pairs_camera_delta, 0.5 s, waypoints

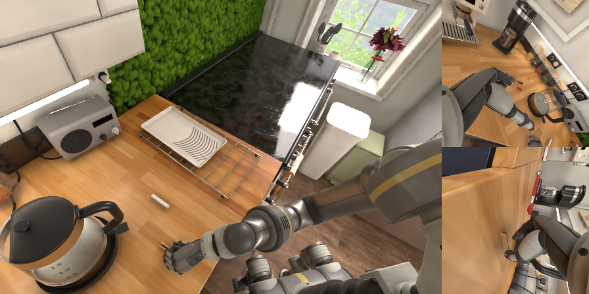R -133 280 560, -72 0 69, -56 59 -58, 15, tips 13 20 105, 13 58 105, 5 37 63, -8 33 55, -18 33 50. L -42 352 154, -50 -49 72, 80 -58 17, 81, tips 13 10 103, 18 -89 104, 3 -89 105, -11 -90 102, -24 -88 86. Camera 641, 12 -63 -76

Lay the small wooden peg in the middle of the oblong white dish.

R: position x=-2 y=+8 z=+10 rotation rx=+0.0 ry=-0.1 rz=+0.0 grip=-2 thumb thumb_x=+0 thumb_y=+3 thumb_z=+0 index index_x=+0 index_y=-1 index_z=+0 middle middle_x=+0 middle_y=+1 middle_z=+0 ring ring_x=+0 ring_y=+0 ring_z=+1 little little_x=+0 little_y=+0 little_z=+0 | L: position x=+0 y=+0 z=+0
